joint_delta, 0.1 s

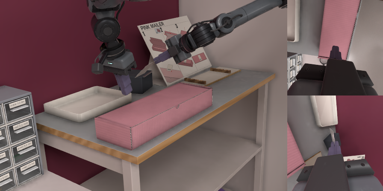R joints 64 46 -92 98 -1 -49 1, 667 -196 167, 88 4 -48, 48 2 88, 0. L joints 86 30 -97 73 -66 14 37, 582 138 154, -1 -35 -94, -99 13 -4, 0. Torso joints 511. Base. Camera -26 971 464, 52 -79 -31, -84 -53 -5

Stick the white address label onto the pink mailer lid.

R495464479541533405499499 L499500500499501499499501 T501 B500500500
